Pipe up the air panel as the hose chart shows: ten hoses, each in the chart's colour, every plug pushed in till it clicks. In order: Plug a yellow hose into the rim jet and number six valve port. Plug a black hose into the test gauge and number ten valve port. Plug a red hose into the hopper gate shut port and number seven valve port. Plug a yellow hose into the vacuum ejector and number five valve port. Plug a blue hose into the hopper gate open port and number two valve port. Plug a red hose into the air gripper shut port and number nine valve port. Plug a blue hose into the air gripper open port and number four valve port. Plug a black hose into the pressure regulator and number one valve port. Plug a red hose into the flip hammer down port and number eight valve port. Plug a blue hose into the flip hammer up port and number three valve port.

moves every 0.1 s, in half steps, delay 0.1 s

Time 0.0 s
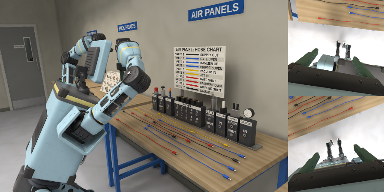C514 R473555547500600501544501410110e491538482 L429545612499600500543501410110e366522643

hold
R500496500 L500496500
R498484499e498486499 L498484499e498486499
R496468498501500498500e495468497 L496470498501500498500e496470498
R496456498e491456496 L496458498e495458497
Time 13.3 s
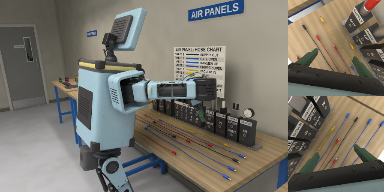C514 R582609546537593492478500402110e563550474 L494609685509593537598500478110e417550692

hold
hold
hold
hold
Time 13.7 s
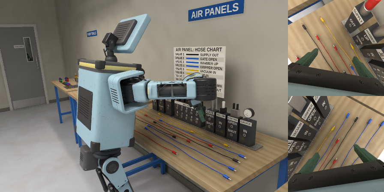C514 R582609546537593492478500402110e563550474 L494609685509593536598500478110e417550692

hold
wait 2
R498504511500506500460 L495504516500494500460
R499510523500512500460 L488510533500488500460
R499516539500518500460 L480518554499480502460
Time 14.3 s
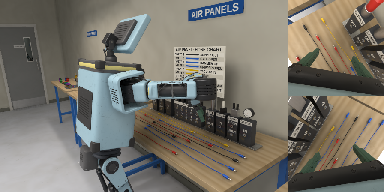C514 R582609547536593491475500403097e564550475 L493609687508593537598500481097e417550692

R497520553500524500460 L474522571500472500460
R495526561500530500460 L471524583500468500460
R495526563500532500465 L468526587500466500465
R497526564501530498500 L468524587500466500500e491502499
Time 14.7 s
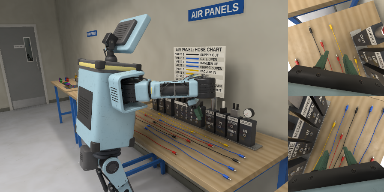C514 R581614559533593484457500410040e567552489 L487614703499593537600500502039e413552692

R497526564501532498500 L467526588502466501500
R494528565500532500500 L467526588503466499500
R496532566500530500500 L468532587500466500500
R497536564501530498500 L470536585500466500500
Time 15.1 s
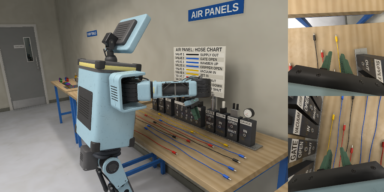C514 R580620573528593476436500423026e568556508 L480620723489593536596500528026e411554692

R497540560501530498500 L470544581500468500500
R497550553500526500500 L473554573501472498500
R497554546500522500500 L479562563503476499500
R498554532501516498500 L485562545502484501500
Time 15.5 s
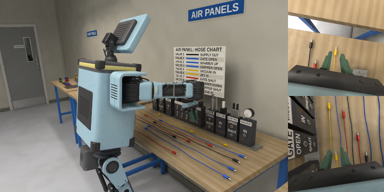C514 R580630585523593470421499438026e565563524 L474631740481593532587500549026e416558692

R499550521501510498500 L492558528500490500500
R498536511 L496542514
R500522504500502500500 L497526505501498498500
R501510503 L499512502
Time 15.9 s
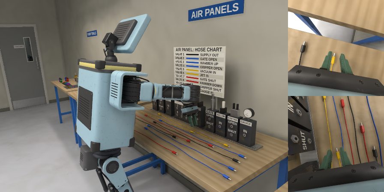C514 R580639590521593469417500444026e561569532 L472642745479593531583501555026e422563691

hold
R500500500
hold
hold
R496510507500500500497 L505510492500500500497
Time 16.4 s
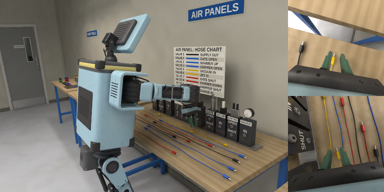C514 R580640590521593469417500444026e561570533 L472643745479593531583500556026e422564691

R491522513500498500500 L511522483
R489532517 L512532477
R488536519501498498500 L512536477
R491534513 L511536483
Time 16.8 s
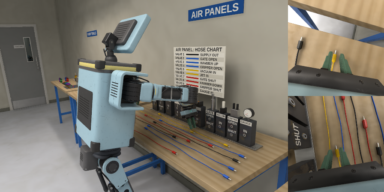C514 R578645593521593469418500443023e559572535 L474648742479593531583500556023e423565691

R495530508 L506530490e515506498
R498526503 L503524495
R497520501 L501518498
R500510500 L500512500
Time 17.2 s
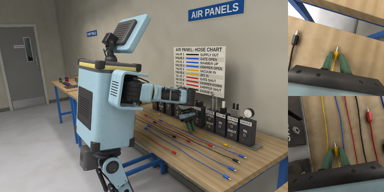C514 R577652594522593469418500443023e556576538 L475654740479593531583500556023e426567690

hold
hold
R500504500499500502477 L498508499499500502477
hold
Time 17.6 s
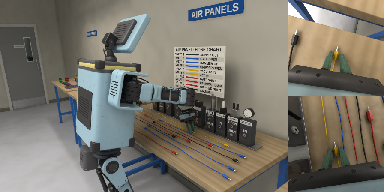C514 R577652594522593470418501443023e556576539 L475654740479593531583500556023e427568690

L499508502
hold
hold
hold
R497488501500498500500 L500488500500502500500
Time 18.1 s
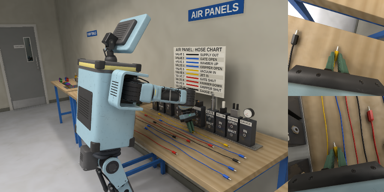C514 R577652594522593470418501443012e556576539 L475654740478593531583501556012e427568690

R496466502500496500500 L502466497500504500500
R498434506501496498500 L507432493501506498500
R496418510500494500500 L510412488501508498500
R492410512500488500500 L512402481501510498500
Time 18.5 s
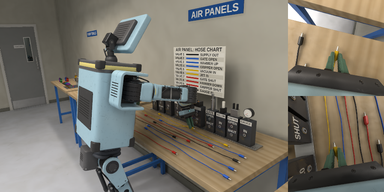C514 R576642595523593471419501441012e558573537 L476644738480593532585500553012e423564691

R485410516501484498500 L516402475501516498500
R475416524502478497500 L525410461500524496500
R468428532505472496500 L529424450500530496500
R462448533505468496500 L531446444503532495500
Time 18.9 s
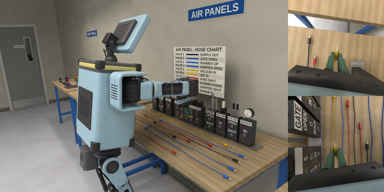C514 R572623600529593476429504430012e560562537 L481624731488593536592496539012e416556692

R461466532505466496500 L535466442502534494500
R459480535505466496500 L536480440502536494500
R459486535507466497500 L533486441500536493500
R460492534507466497500 L535490442500536493500e493492500
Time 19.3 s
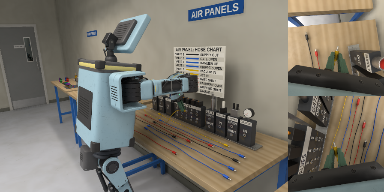C514 R563616607537592488449509414012e560557539 L488616718502592539599492514012e411554692

R461492535507466497500 L536492440500536493500
R465494537506466499500 L536494440499536494500
R467492541508464498500 L538494441499536494500
R467496541507466500500 L539498442497536493500
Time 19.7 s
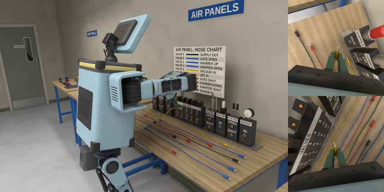C514 R555614615540592503474514405012e559555541 L496614705517592536598487487012e410553692

R470496540507466500500 L539498442498536492500
R473496542507466500500 L538496444497536493500
R475498543507466500500 L541498443497536493500
R477500547509466501500 L541500443497536493500
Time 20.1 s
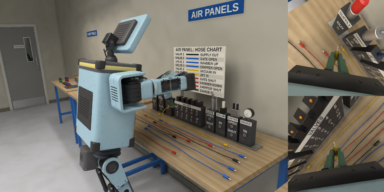C514 R549613624538591518499519402012e557555543 L504613693531591527590481461012e412553692

R479500548509466501500 L540500445496536495500e519496500
R480500546508464503500 L543500444494536494500e523494501
R480500546508464503500 L543502444494536494500
R483512549508466503500 L544512445494536494500
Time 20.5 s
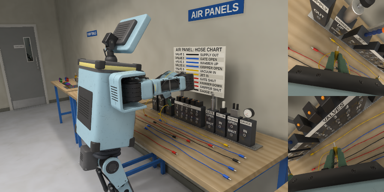C514 R544613634530590532525525406012e556555545 L514614680541590515575476439012e417553692

R490520553506468502500 L550516451494534494500
R497544553505470503500 L552536462495530497500
R509562549505474503500 L554552475497526498500
R517572540503482502500 L547562490497518498500
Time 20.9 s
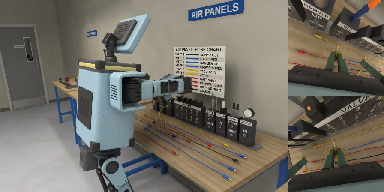C514 R542620646520589542546529416012e554560549 L524619671546589501557471423012e425555692

R521574530504492500500 L538562503497510498500
R521572523503496499500 L531560510
R524566515 L525552513501502498500
R518548509 L517538511e519510493
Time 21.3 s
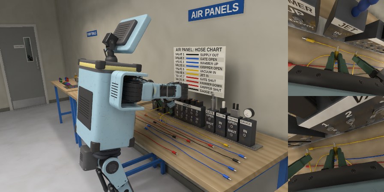C514 R547635652516588545551531420012e549570553 L533633671546589496552469420012e434562690

R511532505 L510526506
R505512503 L505510503
hold
hold
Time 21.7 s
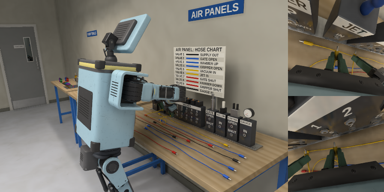C514 R549641653517588545551531420012e546574554 L535637673547588496551469420012e438564689

hold
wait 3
R509504501 L504500509
R517506499 L507500519
R517504499 L509502520
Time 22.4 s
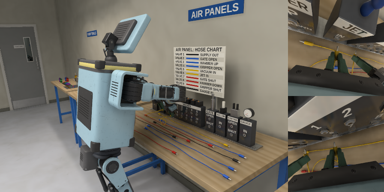C514 R550641654517588545551531420012e546574554 L535637673547588496551469420012e438564689

R518502502 L509502515
R513502506 L510500511
R510500506 L510500506
R508500505 L510500506
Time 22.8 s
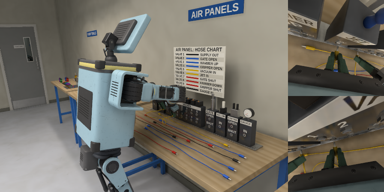C514 R554642654516588545551531420012e546575555 L537637677547588496551469420012e439564688

R508500505 L508500505
R508500505 L508500505
R508500505 L507500504
hold
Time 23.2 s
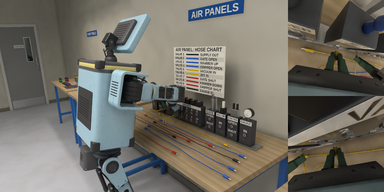C514 R555642655516588545551531420012e545575556 L539637678546588496551470420012e441565688

L505500503
hold
hold
R510500506 L510500506
R517500511 L517500511
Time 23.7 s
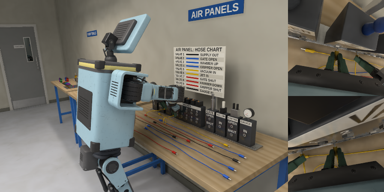C514 R555642655516588545551531420012e545575556 L539637678546589496551470420012e441565688

R520500513 L520500513
R520500513 L520500513
R522502514 L522500514
R520502513 L520500513
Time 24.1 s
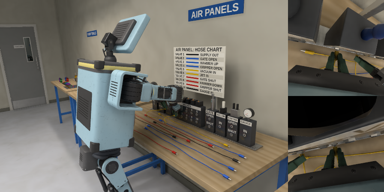C514 R557642656516589544551531420012e543575558 L540637679546589496551470420012e443565687

hold
hold
hold
R510500506 L510500506
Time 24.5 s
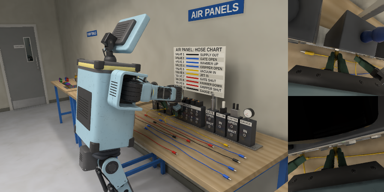C514 R558642657516589544551531420012e542576559 L541637680545589496551470420012e444565687

R502500501 L503500502
R498500499 L500500500
R497500498 L498500499
L498500499
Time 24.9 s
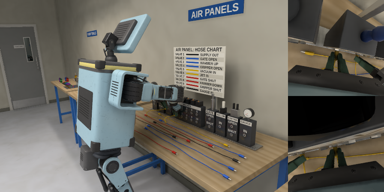C514 R558642657516588545551531420012e544575557 L541637680546589496551470420012e442565687

hold
hold
R497500498499500502515 L498500499500500500514
hold
hold
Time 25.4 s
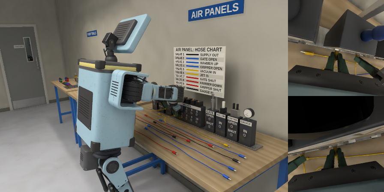C514 R557642656516588545551531420016e544575557 L541638680547588496551469420017e442565687

hold
R499492494 L496494500
R492478486 L485482498
R484458473 L473466494
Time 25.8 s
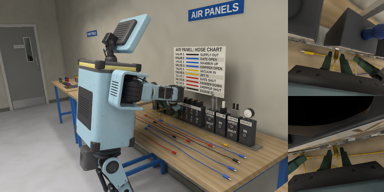C514 R557642656516588544551531420027e544575556 L540637679547588496551469420026e441565688

R474440459 L461452494
R472430447498506499500 L445446501499494502500
R474434433497516498500 L430448513501484503500
R480450431495526497500 L423462524505474503500
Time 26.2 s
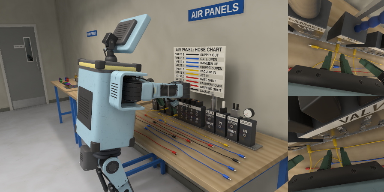C514 R552630647517588544550531419027e553567548 L532628679547588497553469421026e432560690

R489472436494532498500 L425480535505468503500
R494488442492534497500 L430492543504466505500e443486504
R499496445492536497500 L432498544505464508500
R499500445491536499500 L432500544505464508500
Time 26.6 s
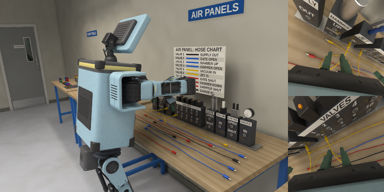C514 R549622633528589536531527409027e558561542 L515622686544589510570474434026e417556692

R500500443491536499500 L432502544504464505500
R499506442491536499500 L432506544504464505500
R498510444493536500500 L432510544503464507500
R498510444493536500500 L433510545503464507500
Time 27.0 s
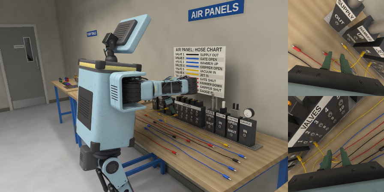C514 R549623621537590522505521402027e559560540 L500622695535591524587479455026e407556691

R498510444491536499500 L432512544502464508500
R498512444492536502500 L433512542502466508500
R498514444492536502500 L432514544502466508500
R497516446492536502500 L432514544502464508500
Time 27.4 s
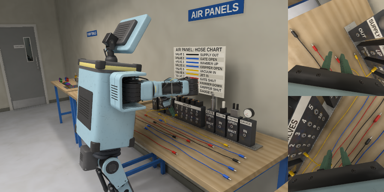C514 R548625609540592506478516404027e560562537 L485625705522592533597485479026e399557690

R497516446492536502500 L432516544500464507500
R498516444493536503500 L433516542500464507500
R498516444493536503500 L433516542500464507500
R498516444492536505500 L433518542500464507500
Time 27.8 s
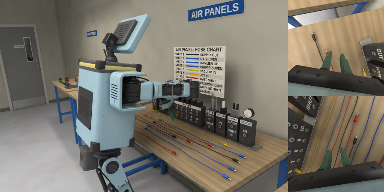C514 R548628597538592491453511412027e561565534 L470628715507592538599490506026e393557688

R498516444494534506500e506504475 L432518544498464506500
R498522444495534504500e508492477 L432522544497464508500
R498526444495536504500e508496477 L433528542497464508500
R497532448494534506500 L438536538498468506500
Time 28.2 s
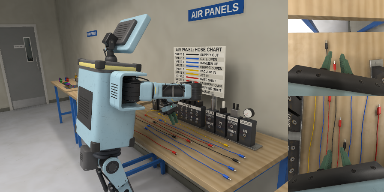C514 R547632585531593478431506428027e563566529 L456632724492593537594495533026e389557687

R498530458495528504500 L448538533500474504500
R499528468498520503500 L461536525498480503500
R498522480498512503500 L477528514499488502500
R499514490499506502500 L488518507499494502500
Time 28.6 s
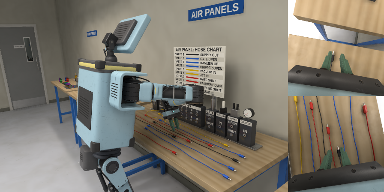C514 R547639575522593470417501444027e564569523 L444640732481593532586500551026e389559687

hold
hold
R500500500
L500500500
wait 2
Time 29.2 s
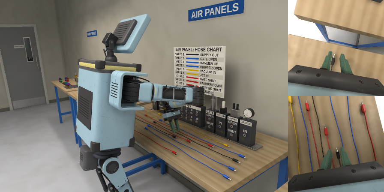C514 R547641574520593469416500446027e564570522 L443643732479593531584500554026e390559687

R496510507500500500496 L504510490500500500497
R491520513 L509522482e510498504
R490528520 L513532475
R490532520500498500500 L516532475
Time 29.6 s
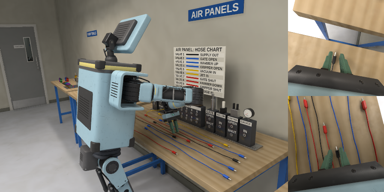C514 R546644576520593469416500446023e563572524 L444646730479593531584500554023e391559688

R493532515 L510534480
R495530508 L506530490
R496526502 L503524495
R499520502 L501520498
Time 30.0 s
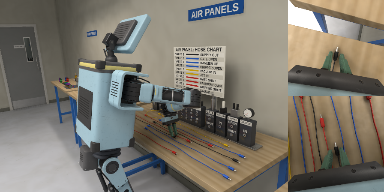C514 R544651578520593468416500446023e561576528 L446653726479593531584501554023e395561689

R500510500
hold
hold
R500504500499500502477 L500506500500500500477
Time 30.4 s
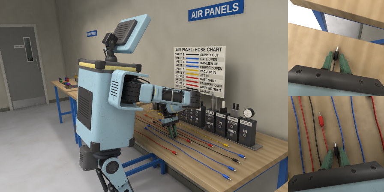C514 R544652579521593469416501446023e561577528 L446654726479593531584500554023e396562689

hold
hold
hold
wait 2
R499486497499498502500 L504490498
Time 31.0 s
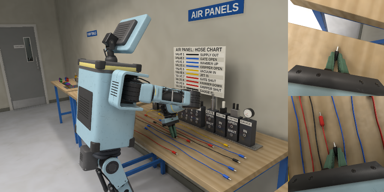C514 R544652579521593469416501446012e561577528 L446654726479593532584501554012e396562689

R503466495499496502500 L509468494501502498500
R512438496500496500500 L515436488501506498500
R514422492500494500500 L519416481500508500500
R518414490500490500500 L526408474500508500500
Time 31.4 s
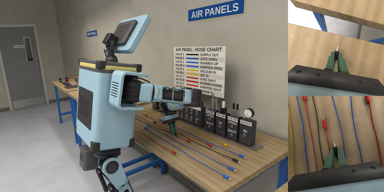C514 R545645578521593469417500444012e563573527 L448647725481593532585500552012e393560688

R522416488500488500500 L535410468500512500500
R530424483498486499500e512428474 L546418458500516500500
R537434479498482499500e509426470 L555430447501518498500
R543446477500478500500e510446459 L566444440501522498500
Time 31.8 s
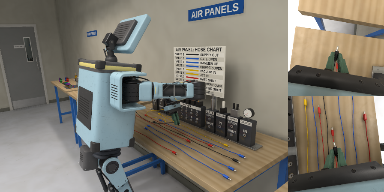C514 R550627575524593471423500436012e566560521 L455628717484593534590499544012e391557688

R543466473499476502500e510470452 L571462434500524500500
R549476472499474502500 L577474431501526498500
R550484473500474500500 L580484430500526496500
R550492473500474500500 L580492427499526497500e568492512
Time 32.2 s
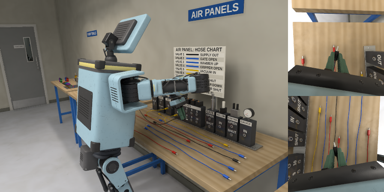C514 R560618570528593476436500423012e568551511 L471618703492592537596497527012e399555690

R549492472500474500500 L581492426499528497500e575490510
R549492472500474500500 L581492426499528497500e575494505
R550492470500472500500 L579492425500526496500e578496500
R548494469500472500500 L577494424499528497500e580496497
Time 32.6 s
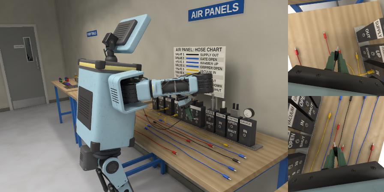C514 R570616563533593482452500412012e568549499 L488616687502593538600495507012e415553692

R546496468500474500500 L577496424499528497500e583498493
R545494470500474500500e492508442 L577494424499528497500e581498488
R544494469500472500500e490508441 L576494422499528497500e582498483
R545496467500472500500e489502443 L575496420498528496500e579498480
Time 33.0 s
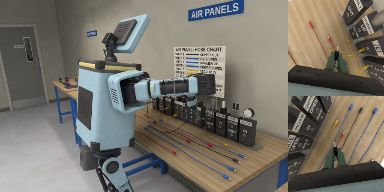C514 R581615557536593489471500404012e567549487 L505615671512592536599493486012e434553690

R543498466500472500500e487500446 L574498421498528496500
R543496466500472500500 L575496420499528494500
R541498465500472500500 L573498419500528496500
R541500465500472500500 L572500418499528497500
